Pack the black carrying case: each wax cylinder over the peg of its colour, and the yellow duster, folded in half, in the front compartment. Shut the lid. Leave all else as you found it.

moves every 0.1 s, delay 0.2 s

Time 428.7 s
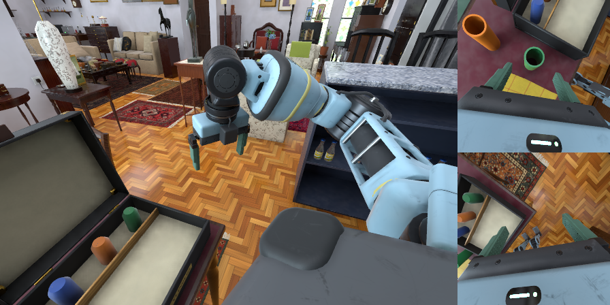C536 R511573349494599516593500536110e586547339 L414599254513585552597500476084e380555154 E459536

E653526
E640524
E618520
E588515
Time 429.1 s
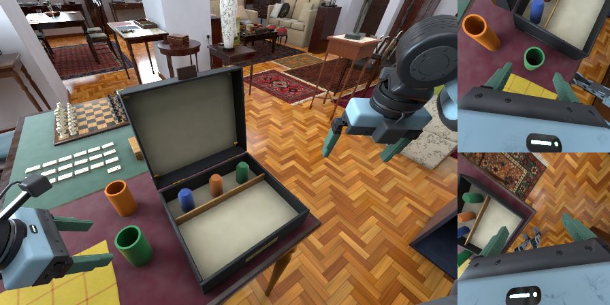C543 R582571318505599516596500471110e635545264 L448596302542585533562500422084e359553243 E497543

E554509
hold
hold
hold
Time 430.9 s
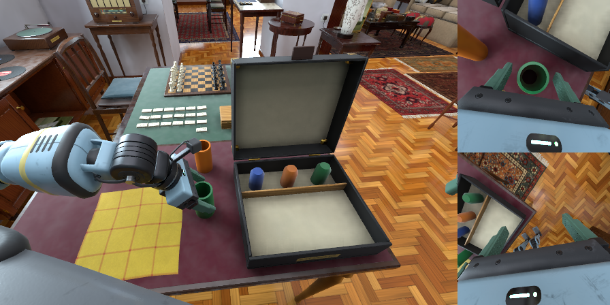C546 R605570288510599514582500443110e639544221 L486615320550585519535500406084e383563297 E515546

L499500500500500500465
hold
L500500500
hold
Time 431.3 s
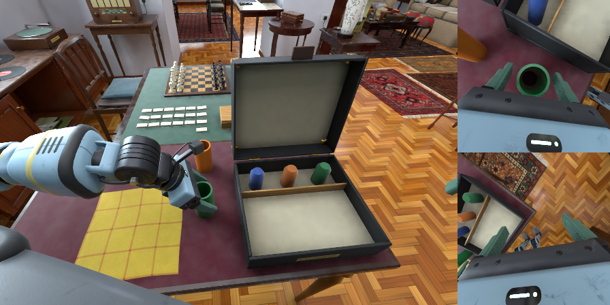C546 R605570289510599514582500443110e639544221 L486615320550585519535500406067e383563297 E515546

hold
hold
L500500500500500500492
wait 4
L500487500
L501473500
L503460500500499500500
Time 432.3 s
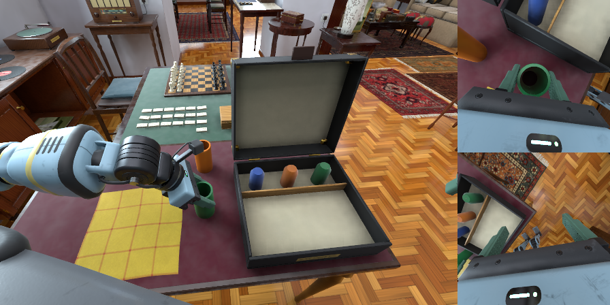C546 R605570289510599514582500443110e639544221 L486615320550585518535500406054e383562297 E515546

L508453502500497500500
L518452506500495500500
L528457509500493500500e531482525
L539468513500491500500e544485529
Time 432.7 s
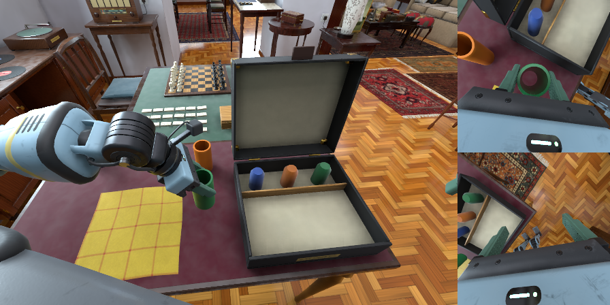C546 R605570289510598514582500443110e639544221 L490594322549585521539500408054e387555302 E515546

L546479516500489500500e551490528
L550489517500487499500e556494525
Re501497497 L551495518500486499500
L551499518500486500500
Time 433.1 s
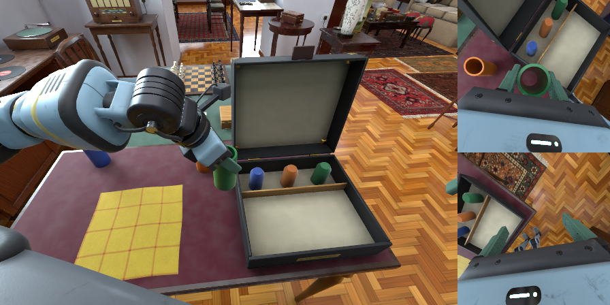C546 R605570289510598514582500443110e639544221 L506584327545585527551500414054e408550314 E515546

L551499518500487500500
L551502517500487499500
L551500518501487499500
L549500517501487500500
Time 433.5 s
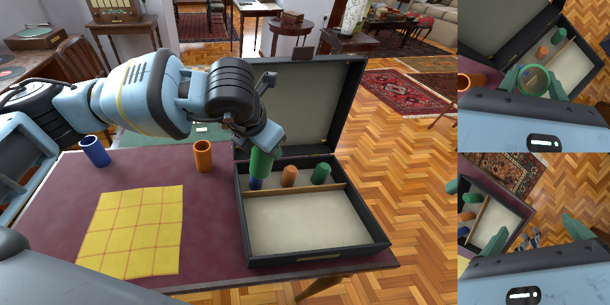C546 R605570289510599514582499443110e639543220 L531584336538585536569500428054e434548318 E515546

L545500516500488500500
L536500513500490499500
L525500510501493499500
L513500505
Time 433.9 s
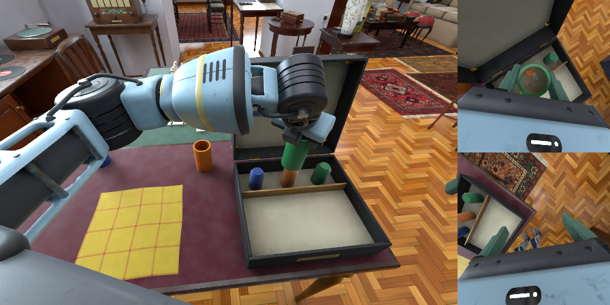C546 R605570289510599514582500443110e639543220 L548584342532585542580500440054e456546316 E515546

L504500502500499500500
hold
hold
L509501501500504500500
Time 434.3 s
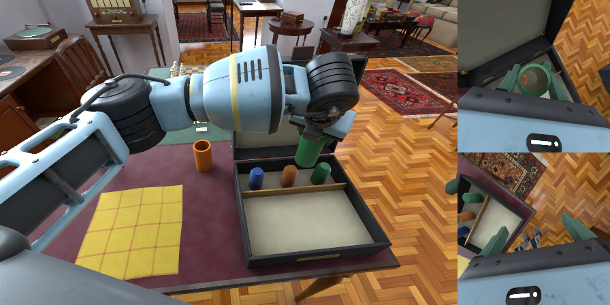C546 R605570289510599514582500443110e639543220 L554584343530585544583500444054e461546315 E515546

L519502502500508500500
L529502503500511500500
L535503504501513500500
L534509503501513500500
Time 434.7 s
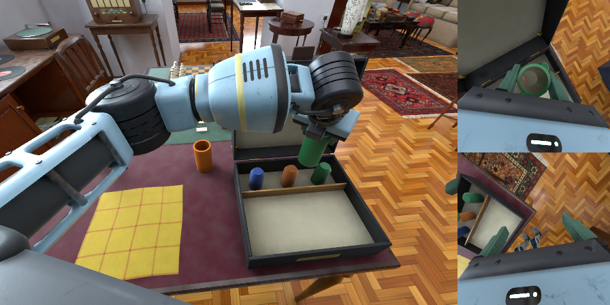C546 R605570289510599514582500443110e639543220 L559585344533585541578500437054e466546313 E515546

L528516503500511499500
L516523502500507499500
L506526501
L500529501
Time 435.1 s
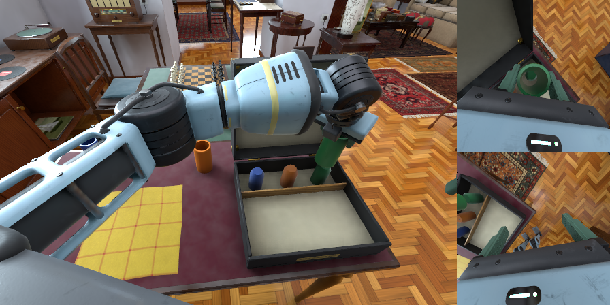C546 R605570289510599514582500443110e639543220 L573591345540585535565500424054e475549308 E515546

L500530500
L500530500
L500529500
L500525500
